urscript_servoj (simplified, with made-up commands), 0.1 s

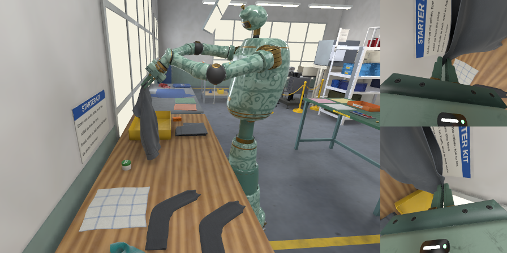R joints 99 13 -106 69 79 -68 -1, 669 -70 1323, 71 0 -71, 71 -1 71, 4. L joints 74 21 -64 75 62 -87 -17, 669 136 1318, 70 -1 -71, -71 2 -70, 9. Torso joints 597. Base. Camera 525 1290 1518, -9 -93 -36, -100 9 2
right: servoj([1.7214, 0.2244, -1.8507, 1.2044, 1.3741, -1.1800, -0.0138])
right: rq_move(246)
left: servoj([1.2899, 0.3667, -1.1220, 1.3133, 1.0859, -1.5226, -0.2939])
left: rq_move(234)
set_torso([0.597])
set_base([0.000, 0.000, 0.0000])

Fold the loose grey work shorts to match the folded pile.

right: servoj([1.6948, 0.1932, -1.8363, 1.1065, 1.3707, -1.1372, -0.0845])
right: rq_move(252)
left: servoj([1.3028, 0.3311, -1.1214, 1.2171, 1.0639, -1.4604, -0.3562])
left: rq_move(243)
